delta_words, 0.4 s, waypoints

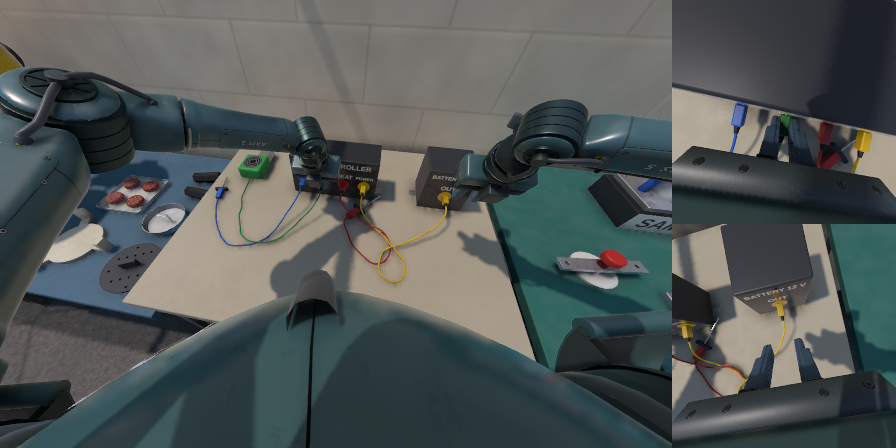R 281 339 348, 8 91 42, 98 0 -17, 30. L -39 427 483, 7 91 40, 98 0 -18, 13. Base. Head -4 52. Camera 488, 0 78 62, 100 0 0

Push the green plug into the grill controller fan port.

R right 1 down 1 away 2 tipaway 0 L right 2 up 1 away 17 tipaway 2 close 13 B500500500
